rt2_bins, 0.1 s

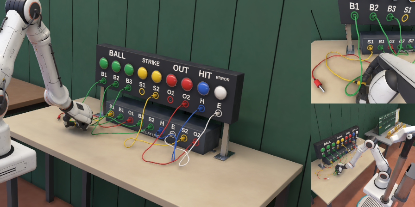R 624 164 10, 22 46 -86, 90 -44 -1, 0, tips 25 50 154, 26 77 156, 9 61 95, -14 57 85, -30 58 77. Base. Camera -699 -1235 755, 78 55 -30, 60 -80 7

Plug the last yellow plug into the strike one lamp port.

0 124 127 143 128 120 133 255 128 124 130 128 131 130 128 128 127 128 128 127 128 129 127 128 128 128
